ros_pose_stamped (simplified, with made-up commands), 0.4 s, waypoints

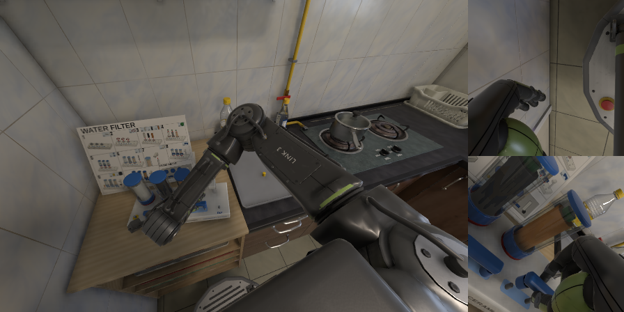R 405 -27 921, 8 -31 -95, 93 -31 18, 4, tips 17 34 124, 16 62 125, 7 45 63, -10 43 56, -22 42 51. L 29 257 495, -76 -24 -61, -39 -59 71, 96, tips 15 12 123, 21 -106 124, 4 -106 125, -13 -107 122, -28 -104 102. Base. Head -25 45. Camera 96 -32 1445, 64 -30 -71, -42 -91 0
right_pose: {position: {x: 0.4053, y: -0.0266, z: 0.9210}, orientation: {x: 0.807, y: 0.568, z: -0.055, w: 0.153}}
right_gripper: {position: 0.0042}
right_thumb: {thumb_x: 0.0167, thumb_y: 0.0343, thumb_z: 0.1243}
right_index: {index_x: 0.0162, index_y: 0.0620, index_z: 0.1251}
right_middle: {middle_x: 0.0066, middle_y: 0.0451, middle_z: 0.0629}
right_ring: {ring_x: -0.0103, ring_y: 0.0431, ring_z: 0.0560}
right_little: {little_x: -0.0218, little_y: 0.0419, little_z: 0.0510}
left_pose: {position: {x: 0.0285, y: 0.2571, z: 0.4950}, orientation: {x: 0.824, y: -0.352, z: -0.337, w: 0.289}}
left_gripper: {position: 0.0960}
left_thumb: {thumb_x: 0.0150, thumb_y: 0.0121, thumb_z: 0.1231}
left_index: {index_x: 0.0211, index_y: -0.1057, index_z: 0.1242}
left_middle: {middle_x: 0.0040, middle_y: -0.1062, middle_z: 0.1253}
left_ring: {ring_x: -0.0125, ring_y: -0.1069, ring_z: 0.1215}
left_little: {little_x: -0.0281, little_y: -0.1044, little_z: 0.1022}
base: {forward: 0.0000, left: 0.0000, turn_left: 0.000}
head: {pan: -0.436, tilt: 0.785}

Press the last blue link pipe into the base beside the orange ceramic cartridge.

right_pose: {position: {x: 0.4061, y: -0.0264, z: 0.9184}, orientation: {x: 0.804, y: 0.573, z: -0.059, w: 0.148}}
right_gripper: {position: 0.0000}
right_thumb: {thumb_x: 0.0183, thumb_y: 0.0504, thumb_z: 0.1190}
right_index: {index_x: 0.0175, index_y: 0.0471, index_z: 0.1197}
right_middle: {middle_x: 0.0065, middle_y: 0.0452, middle_z: 0.0630}
right_ring: {ring_x: -0.0105, ring_y: 0.0435, ring_z: 0.0559}
right_little: {little_x: -0.0212, little_y: 0.0413, little_z: 0.0514}
left_pose: {position: {x: 0.0285, y: 0.2573, z: 0.4950}, orientation: {x: 0.824, y: -0.352, z: -0.336, w: 0.289}}
base: {forward: 0.0001, left: 0.0000, turn_left: 0.000}
head: {pan: -0.434, tilt: 0.785}
